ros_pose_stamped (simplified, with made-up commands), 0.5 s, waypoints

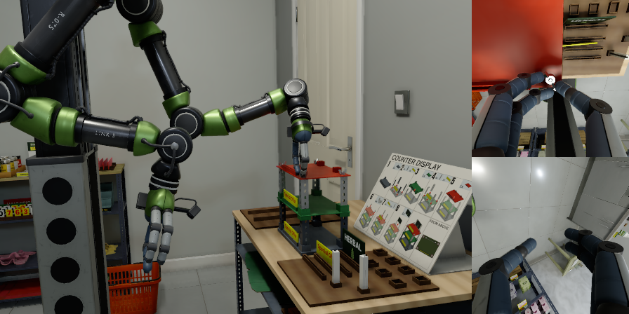R 81 -314 178, -18 -64 -75, 28 -76 58, 42, tips 0 -30 145, 12 29 146, -12 29 147. L 521 58 259, 0 0 -100, -15 -99 0, 8, tips 0 16 144, 12 -17 146, -12 -1 142. Base. Camera 104 -1070 474, 19 97 -14, 98 -20 -3
right_pose: {position: {x: 0.0810, y: -0.3145, z: 0.1780}, orientation: {x: 0.929, y: 0.102, z: -0.133, w: 0.329}}
right_gripper: {position: 0.0418}
right_thumb: {thumb_x: 0.0000, thumb_y: -0.0296, thumb_z: 0.1452}
right_index: {index_x: 0.0115, index_y: 0.0293, index_z: 0.1464}
right_middle: {middle_x: -0.0115, middle_y: 0.0293, middle_z: 0.1465}
left_pose: {position: {x: 0.5209, y: 0.0583, z: 0.2589}, orientation: {x: -0.997, y: 0.075, z: 0.000, w: 0.001}}
left_gripper: {position: 0.0080}
left_thumb: {thumb_x: 0.0000, thumb_y: 0.0156, thumb_z: 0.1438}
left_index: {index_x: 0.0115, index_y: -0.0175, index_z: 0.1463}
left_middle: {middle_x: -0.0115, middle_y: -0.0015, middle_z: 0.1423}
base: {forward: 0.0000, left: 0.0000, turn_left: 0.000}

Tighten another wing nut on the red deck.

right_pose: {position: {x: 0.0810, y: -0.3146, z: 0.1777}, orientation: {x: 0.929, y: 0.102, z: -0.132, w: 0.331}}
right_thumb: {thumb_x: 0.0000, thumb_y: -0.0297, thumb_z: 0.1452}
right_index: {index_x: 0.0115, index_y: 0.0289, index_z: 0.1463}
right_middle: {middle_x: -0.0115, middle_y: 0.0294, middle_z: 0.1464}
left_pose: {position: {x: 0.5347, y: 0.0759, z: 0.2989}, orientation: {x: -0.982, y: 0.166, z: -0.077, w: 0.036}}
left_gripper: {position: 0.0154}
left_thumb: {thumb_x: 0.0000, thumb_y: 0.0179, thumb_z: 0.1449}
left_index: {index_x: 0.0115, index_y: -0.0180, index_z: 0.1463}
left_middle: {middle_x: -0.0115, middle_y: -0.0138, middle_z: 0.1449}
base: {forward: 0.0003, left: 0.0000, turn_left: 0.000}
